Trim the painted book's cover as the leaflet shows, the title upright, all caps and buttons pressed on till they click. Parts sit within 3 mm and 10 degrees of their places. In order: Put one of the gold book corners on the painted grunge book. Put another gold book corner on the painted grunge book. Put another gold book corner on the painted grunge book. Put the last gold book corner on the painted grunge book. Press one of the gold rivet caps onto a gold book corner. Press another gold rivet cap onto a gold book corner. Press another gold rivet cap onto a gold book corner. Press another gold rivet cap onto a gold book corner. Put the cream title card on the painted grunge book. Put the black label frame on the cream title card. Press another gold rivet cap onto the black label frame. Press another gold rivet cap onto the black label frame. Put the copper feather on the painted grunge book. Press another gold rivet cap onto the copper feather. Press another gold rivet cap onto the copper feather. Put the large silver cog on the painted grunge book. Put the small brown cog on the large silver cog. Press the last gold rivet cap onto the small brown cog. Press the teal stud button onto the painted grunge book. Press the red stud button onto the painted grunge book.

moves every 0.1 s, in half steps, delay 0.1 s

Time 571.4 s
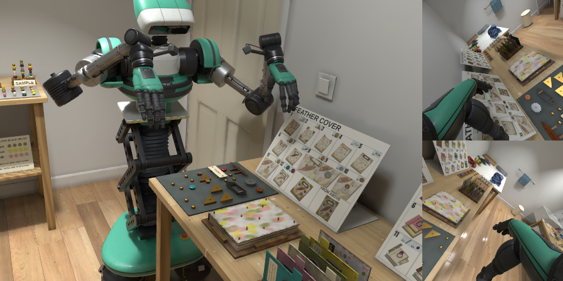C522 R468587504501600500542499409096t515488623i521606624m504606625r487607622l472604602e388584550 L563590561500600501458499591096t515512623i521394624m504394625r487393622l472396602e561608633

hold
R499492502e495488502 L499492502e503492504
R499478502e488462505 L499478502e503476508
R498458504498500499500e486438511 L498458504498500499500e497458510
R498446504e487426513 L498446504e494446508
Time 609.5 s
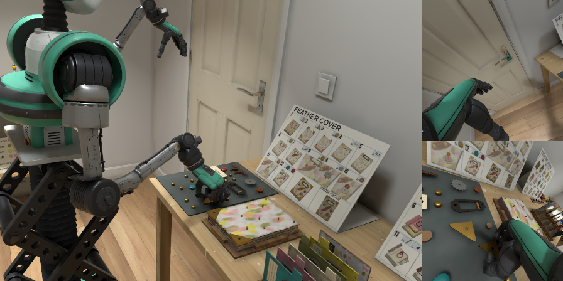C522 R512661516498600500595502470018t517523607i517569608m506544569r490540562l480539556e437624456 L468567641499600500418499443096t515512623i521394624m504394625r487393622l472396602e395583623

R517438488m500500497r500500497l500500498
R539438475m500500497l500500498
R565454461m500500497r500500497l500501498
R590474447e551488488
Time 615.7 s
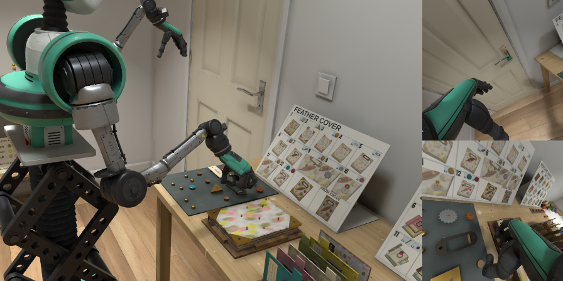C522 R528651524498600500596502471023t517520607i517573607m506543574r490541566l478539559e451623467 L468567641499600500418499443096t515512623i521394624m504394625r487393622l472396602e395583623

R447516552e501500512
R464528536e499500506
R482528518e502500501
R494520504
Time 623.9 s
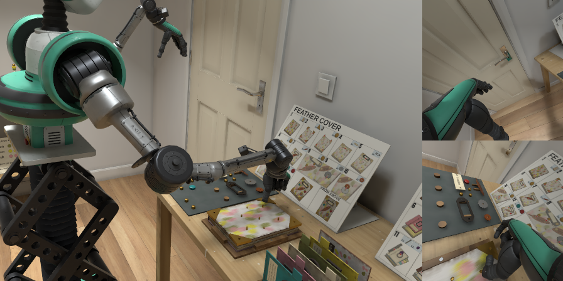C522 R554653511491599496532507594024t517519607i517573608m506544565r490541558l478541552e482600446 L468567641499600500418499443096t515512623i521394624m504394625r487393622l472396602e395583623

R447498494501502498500m500500506r500499504l500499503
R418500490502504496500m500500506r500500503l500499506
R398498489502504496500m500500505r500500502e437508426
R384500491502504496500m500500504r500500502
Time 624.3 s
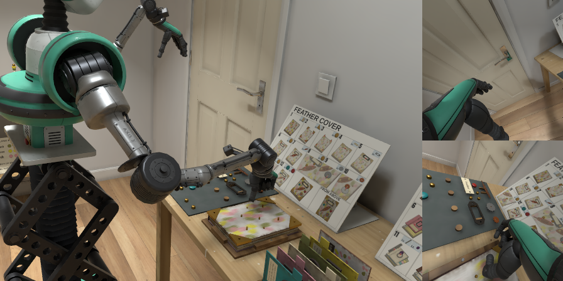C522 R539653509493600496535506594023t516520607i517573608m506544572r490540562l478539558e472601433 L469567641499600500418499443096t515512623i521394624m504394625r487393622l472396602e395583623

R380500489502504496500r500500502
R376500489501504498500r500500502
R378500488501504498500r500500502
R389502489503504499500r500500502
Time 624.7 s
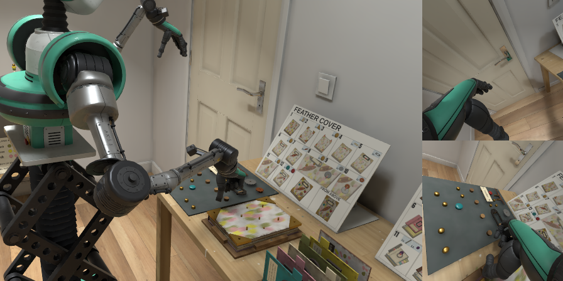C522 R515652507497600498538504592023t516520607i517573608m506544574r490540565l478539559e457599419 L468567641499600500418499443096t515512623i521394624m504394625r487393622l472396602e395583623

R404506490503504499500
R429518494501504498500
R453528496
R477528497
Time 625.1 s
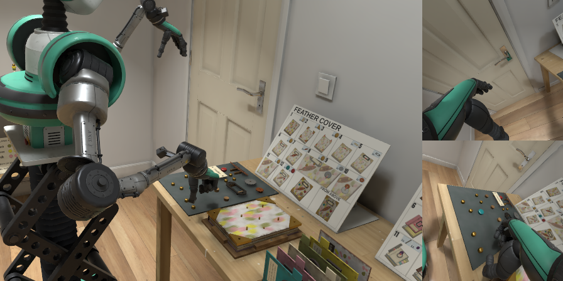C522 R499656505498600499541502591023t516520607i517573608m506544574r490540566l478539559e445598414 L468567641499600500418499443096t515512623i521394624m504394625r487393622l472396602e395583623

R492520498
R501512498
R500504500
hold
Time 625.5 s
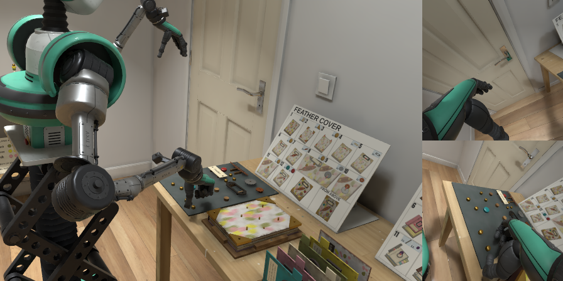C522 R498659505498600499541502591023t516520607i517573608m506544574r490540566l478539559e444599414 L468567641499600500418499443096t515512623i521394624m504394625r487393622l472396602e395583623

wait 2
R501502498t500505500i500495500
R502506496499500497500
R502512496i500495500
R499516497500500500500t501503500i501495500
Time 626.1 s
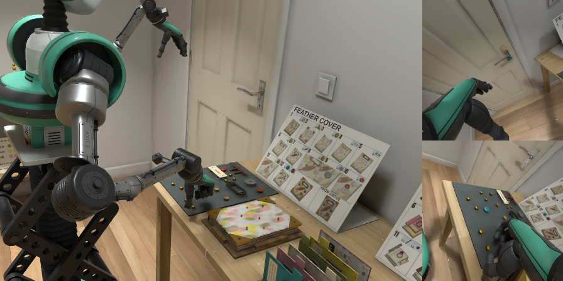C522 R498659505498600498541502591018t517523607i517570608m506544574r490540566l478539559e443599414 L468567641499600500418499443096t515512623i521394624m504394625r487393622l472396602e395583623

R500518500
R500518500
R500514500t500502500i500499500
R500510500t500503500
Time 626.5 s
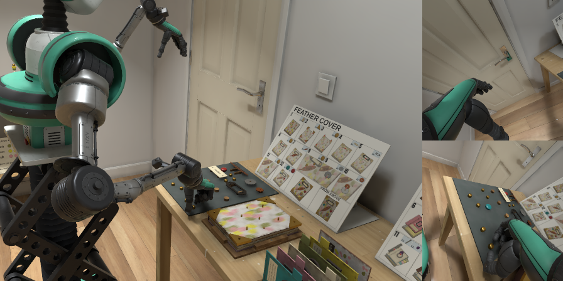C522 R498663505498600498541502591013t517526607i518565608m506544574r490540566l478539559e443599415 L468567641499600500418499443096t515512623i521394624m504394625r487393622l472396602e395583623

Rt500500499
Rt500502498i500496498m500500499r500500499
Rt500505497i501493497m500500497r500500497l501501498
Rt501508497i502491496l501501497
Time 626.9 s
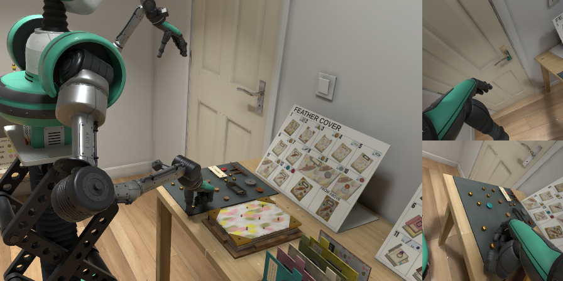C522 R498664505498600498541502591011t517528606i518564607m506544574r490540566l478539559e443600415 L468567641499600500418499443096t515512623i521394624m504394625r487393622l472396602e395583623

Rt500500501i499503501m500500501r500500501l501500501
Rl500500502
Rt500498502i499501502
Rt501502499i501495499m500500499r500500499l500500499
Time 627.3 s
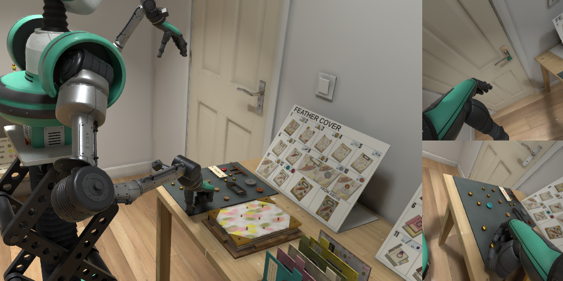C522 R498664505498600498541502591008t517531606i518563607m506544574r490540566l479539559e443600415 L468567641499600500418499443096t515512623i521394624m504394625r487393622l472396602e395583623

Rt500501501i500499501m500500501r500500501l501500500
Rt500504501i501496501m500500501l501500500
Rt499504501i500497501r500500501l500500501
Rt500504500
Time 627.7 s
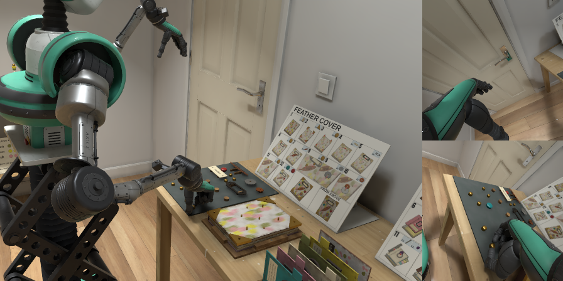C522 R498664505498600498541502591003t518533607i519559608m506544574r490540566l479539559e443600415 L468567641499600500418499443096t515512623i521394624m504394625r487393622l472396602e395583623

Rt500502498i500497498m500500499
Rt501508495i501492495m500500497r500500497l500500498
Rt502514491i503486491
Rt502515492i503485491m500500497r500500497l501500497
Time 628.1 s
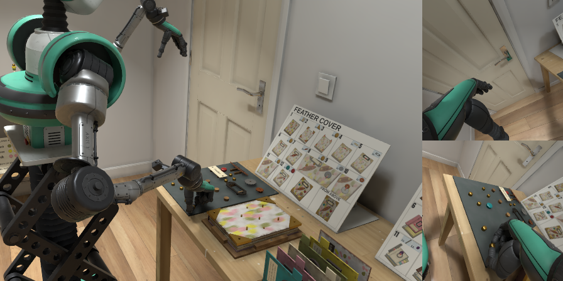C522 R498664505498600498541502591001t517535606i518558607m507544573r490540565l479539559e443600415 L468567641499600500418499443096t515512623i521394624m504394625r487393622l472396602e395583623

R500498500t502516491i503484490m500500497r500500497l501501497
R500486500m500500497r500500497e496500500
R500470500m500500497r500500497l501500498
R510446494500502500500i502484490m500500497r500500497l500500498
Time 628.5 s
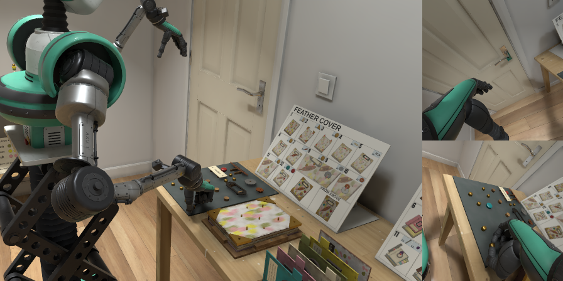C522 R498662505498600498541502591001t518535606i520558608m507544569r490540561l479540555e443599415 L468567641499600500418499443096t515512623i521394624m504394625r487393622l472396602e395583623

R523430485500504500500
R548434471500508500500m500500497r500501497l500500498
R568452458499512502500
R577474454499514502500m500500497l500501498
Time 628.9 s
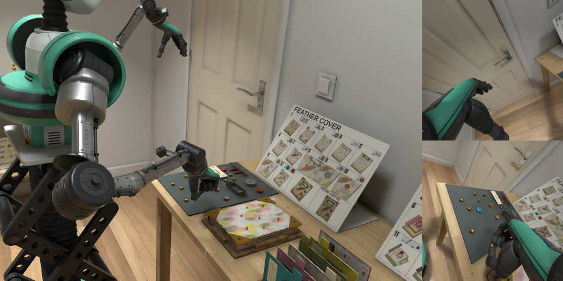C522 R505650500498600499545502589001t518535606i519557608m507544566r490540558l479540553e446595412 L468567641499600500418499443096t515512623i521394624m504394625r487393622l472396602e395583623

R572490460500514500500
R550498472498510499500m500501498r499501499
R529500483498506499500
R511506492
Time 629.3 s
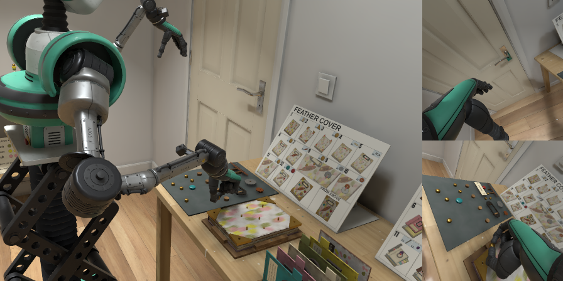C522 R518648493498600498552503585001t518535606i519557608m507544563r490541557l478541552e449594412 L469567641499600500418499443096t515512623i521394624m504394625r487393622l472396602e395583623

R502510496i503484489r500501499l500501499
R498508499
hold
R499500502
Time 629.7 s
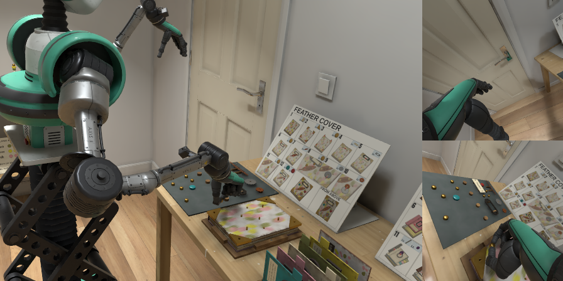C522 R518649492498600498553503585001t518535606i518557608m507545563r490542556l478542551e449594412 L468567641499600500418499443096t515512623i521394624m504394625r487393622l472396602e395583623

hold
hold
hold
hold
R496498494
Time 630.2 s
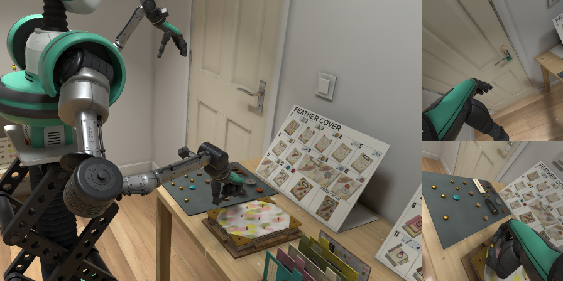C522 R518649492498600498553503585001t518535606i518557608m507545563r490542556l478542551e449594413 L468567641499600500418499443096t515512623i521394624m504394625r487393622l472396602e395583623

R492496489
R485500481
R481506475
R483514476501500503500
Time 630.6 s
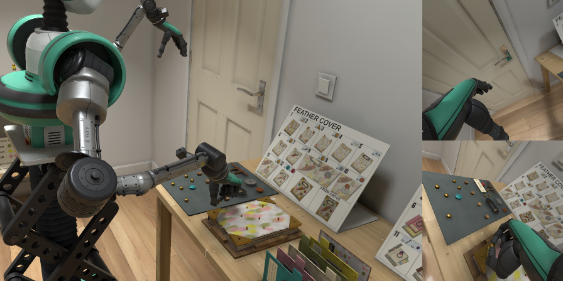C522 R516649489498600498553503585001t518535606i518557608m507545563r490542556l478542551e446594411 L468567641499600500418499443096t515512623i521394624m504394625r487393622l472396602e395583623

R487518482
R493520492
R497518496
R500514500
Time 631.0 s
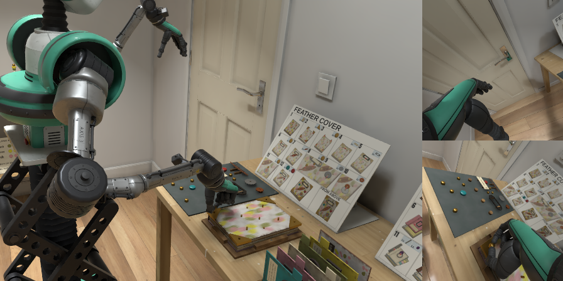C522 R514653486497600499552503585001t518535606i518557608m507545563r490542556l478542551e442593410 L468567641499600500418499443096t515512623i521394624m504394625r487393622l472396602e395583623

R500508500
R500506500
R500508500
R500510500
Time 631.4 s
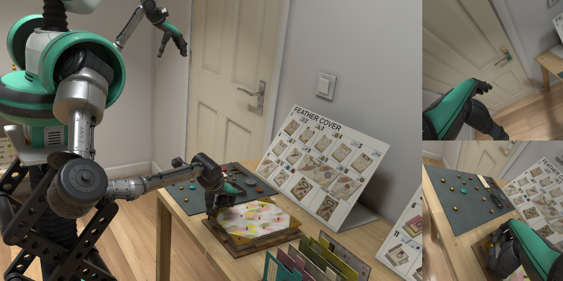C522 R514655486497600499552503585001t518535606i518557608m507545563r490542556l478542551e442594411 L468567641499600500418499443096t515512623i521394624m504394625r487393622l472396602e395583623

R500512500
R498512499
R498512499
hold
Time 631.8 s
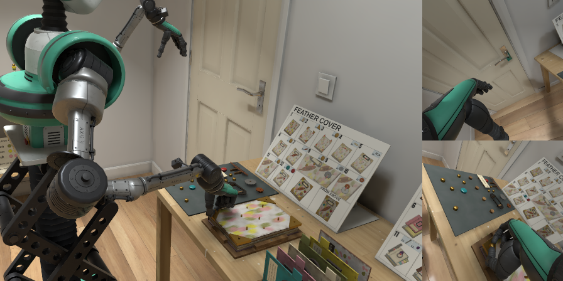C522 R514655486497600499552502585001t518534606i519557607m507545563r490542556l478542551e442594411 L468567641499600500418499443096t515512623i521394624m504394625r487393622l472396602e395583623

hold
R498506499
R498500499
R498496499
R498492499
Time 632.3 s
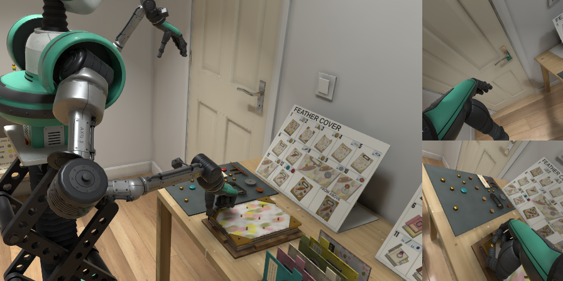C522 R514655486497600499552503585001t518534606i518557608m507545563r490542556l478542551e442594411 L469567641499600500418499443096t515512623i521394624m504394625r487393622l472396602e395583623

R498490499
R499492502
hold
hold
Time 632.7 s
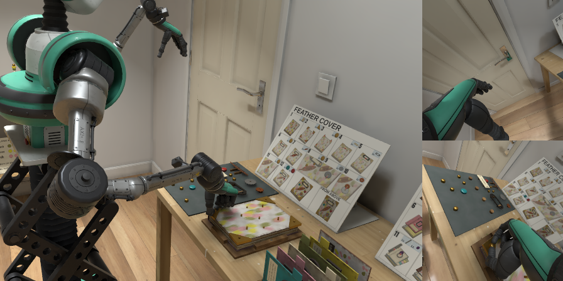C522 R514654486497600498552503585001t518535606i518557608m507545563r490542556l478542551e442594411 L469567641499600500418499443096t515512623i521394624m504394625r487393622l472396602e395583623

Rt502512493i503488492r500501500
Rt501504498i501496498r500501500
Rt500499500i500501500r500499500
Rt500498500r500499500
Rt500497500i500503500
Rt499496500i499505500m500500501r500500501l500500501
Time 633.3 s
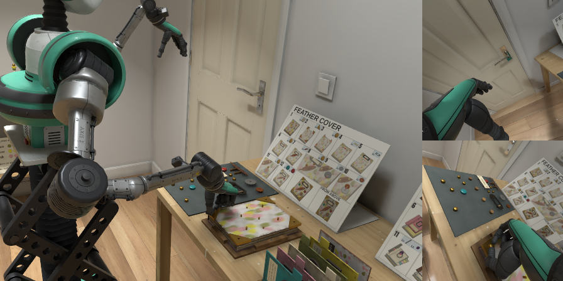C522 R514654486497600499552503585002t518534606i518557608m507545563r490542556l478542551e442594411 L468567641499600500418499443096t515512623i521394624m504394625r487393622l472396602e395583623

Rt500496500i499506500m500499505r500500503l500498504
Rm500498507r500499503l500499503
Rt500499500m500498508r500499507l501498505
Ri500501500m500500506r500499505l501500503
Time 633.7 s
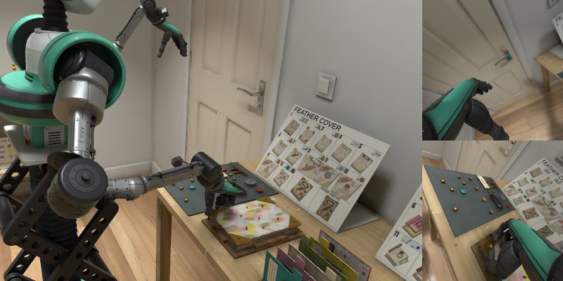C522 R514654486497600499552503585009t518529606i518564608m507543568r490541559l478541554e442594411 L468567641499600500418499443096t515512623i521394624m504394625r487393622l472396602e395583623

Rm500501504l500500503
R500498500r500500502l500500502
R500496500m500500502r500500502
R500490500r500500502
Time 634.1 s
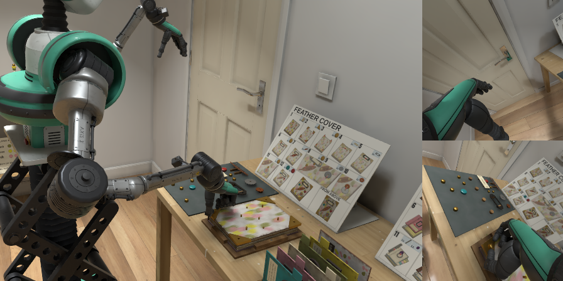C522 R514654486497600498552503585009t518530606i518565608m507544573r490541564l478540557e442594411 L468567641499600500418499443096t515512623i521394624m504394625r487393622l472396602e395583623

R498484499l501500501
R496486504r500500501
R489494512500498500500
R476500530500496500500l500499501
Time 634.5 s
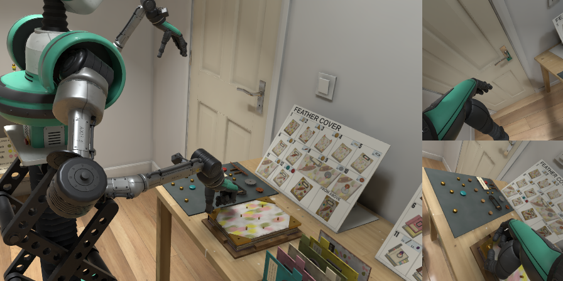C522 R513651487497600499552503585009t518530606i518565608m507543574r490541566l479540559e442593410 L468567641499600500418499443096t515512623i521394624m504394625r487393622l472396602e395583623

R461500550501492498500
R444500570501490498500
R434500583501488498500
R431502584500490500500
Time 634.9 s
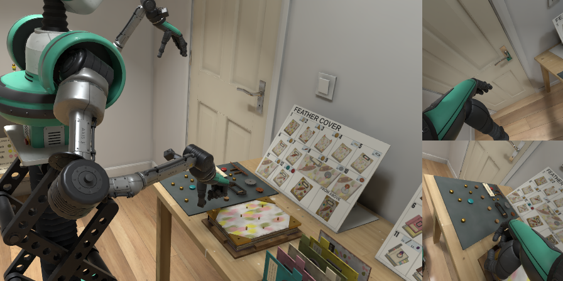C522 R504652499498600498547502588009t518530606i518565608m507543574r490541566l479539559e443597413 L468567641499600500418499443096t515512623i521394624m504394625r487393622l472396602e395583623

R439508577500490500500
R455522558501492498500e496534530
R469532538503494499500e490530524
R484530519e490518515
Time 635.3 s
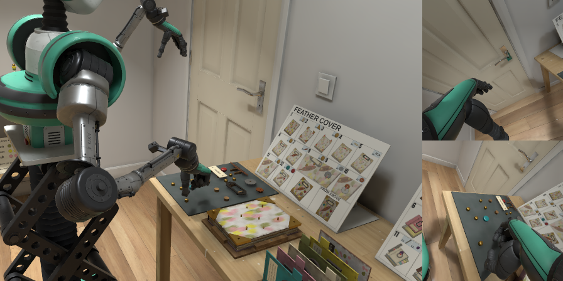C522 R493655513499600498542502591009t518530606i518565608m507543574r490541566l479539559e443603419 L468567641499600500418499443096t515512623i521394624m504394625r487393622l472396602e395583623

R496522504
R500510500
hold
hold
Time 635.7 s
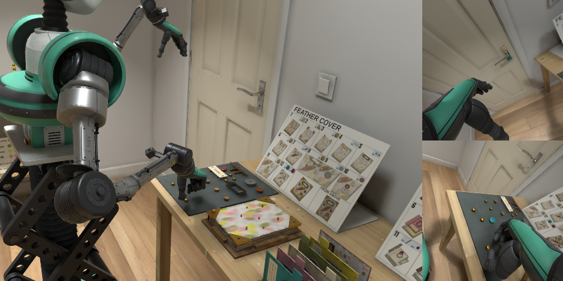C522 R492659515499600499541502591009t518530606i518565608m507543574r490541566l479539559e443604420 L468567641499600500418499443096t515512623i521394624m504394625r487393622l472396602e395583623

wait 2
R500502500499500502500
R500506500497500501500
R500510500
R500516500
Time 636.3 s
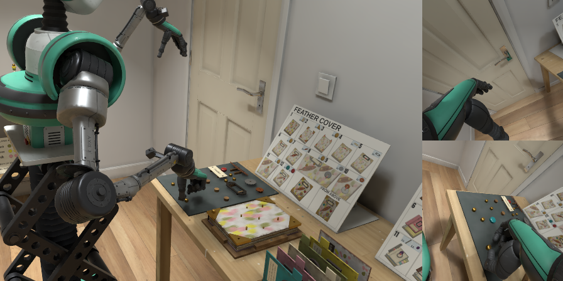C522 R492660515498600498541503591009t518530606i518565608m507543574r490541566l479539559e443605420 L468567641499600500418499443096t515512623i521394624m504394625r487393622l472396602e395583623

R500518500
R500518500
R501512498
R501508498
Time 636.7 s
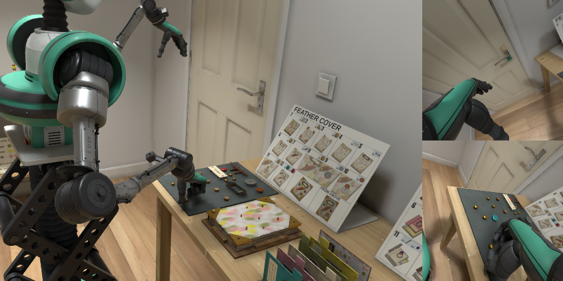C522 R492663515498600498541503591009t518530606i518565608m507543574r490541566l479539559e442605421 L468567641499600500418499443096t515512623i521394624m504394625r487393622l472396602e395583623

hold
hold
hold
Rt500505500i500495500
hold
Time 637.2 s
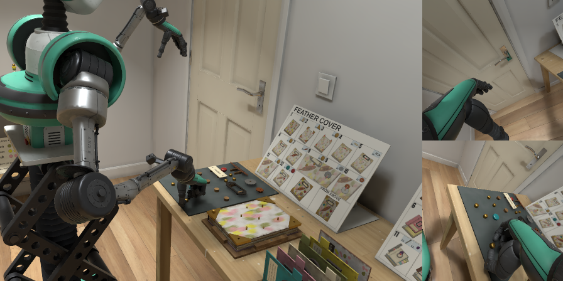C522 R492664514498600498541503591008t518530606i518564608m507543574r490541566l479539559e442605421 L468567641499600500418499443096t515512623i521394624m504394625r487393622l472396602e395583623

Ri501495500
Ri501495500
Ri500497500
Rt501503497i501495497m500500499r500500499l500500499
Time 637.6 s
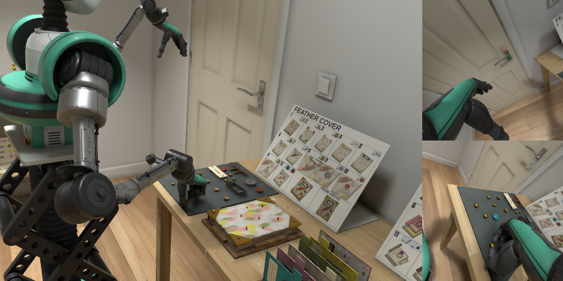C522 R492664514498600498541503591002t517534607i518559608m507543574r490541566l479539559e442605421 L468567641499600500418499443096t515512623i521394624m504394625r487393622l472396602e395583623

Rt501509494i502490493m500500497r500500497l501500497
Rt502514491i503486490
R500492500i503487492m500500497r500500497
R497482501t502516492i503485491m500500497r500500497l501501497
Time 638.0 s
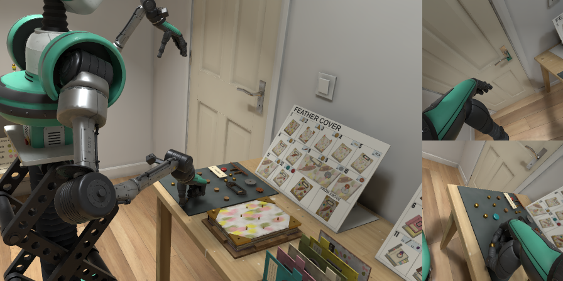C522 R492664514498600498541503591001t518535605i519558607m507543571r490540563l479539557e442605421 L468567641499600500418499443096t515512623i521394624m504394625r487393622l472396602e395583623

R504460500m500500497
R515438496499502502500m500500497r500500497
R535426493m500500497r500500497l500500498
R561434486500504500500
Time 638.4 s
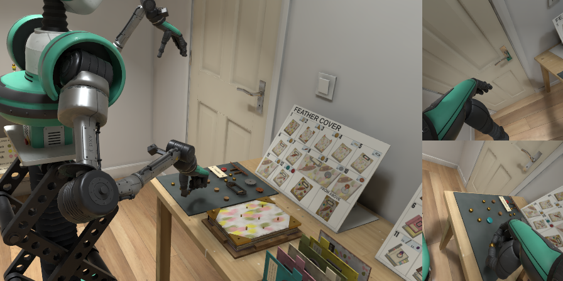C522 R494654514498600498542503591001t518535606i518558608m507543568r490540560l479540554e444604419 L468567641499600500418499443096t515512623i521394624m504394625r487393622l472396602e395583623

R586452481500506500500m500500497r500501497l500500498
R607474475500506500500
R616490474500506500500
R622496472502508501500m500501498r499501499l500501499e550498525
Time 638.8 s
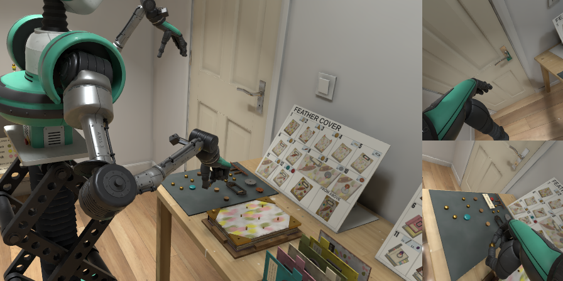C522 R513646509498600498545503589001t518535606i518558608m507543565r491541557l479540552e454601420 L468567641499600500418499443096t515512623i521394624m504394625r487393622l472396602e395583623

R622498472500508500500e547500531
R622498472501508498500
R613498472501508498500m500501499r500501499l500501500
R599500476501508498500
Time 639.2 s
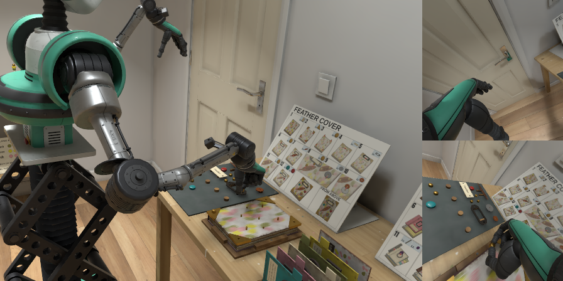C522 R538646503497600498549503587001t518535606i518558608m507544563r490542557l479541551e465600426 L468567641499600500418499443096t515512623i521394624m504394625r487393622l472396602e395583623

R577502481499506497500
R551506488
R528512494
R510514498501502498500
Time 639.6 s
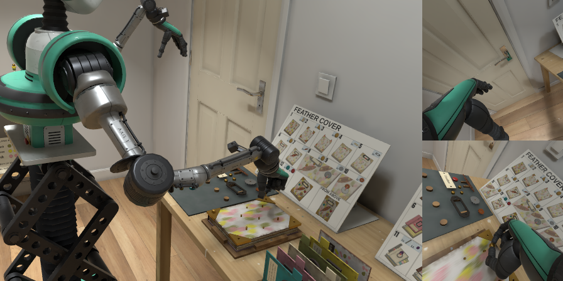C522 R553647500497600498552503585001t518535606i518558608m507545563r490542556l478542551e474599433 L469567641499600500418499443096t515512623i521394624m504394625r487393622l472396602e395583623

R501514498
hold
R500502500
hold
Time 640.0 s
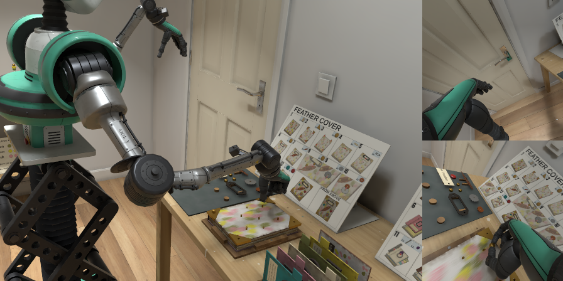C522 R553649500498600499553502585001t518535606i518558608m507545563r490543556l478542551e473600433 L468567641499600500418499443096t515512623i521394624m504394625r487393622l472396602e395583623

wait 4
R500496504
R501494512
R504496522
R506502532499500502500
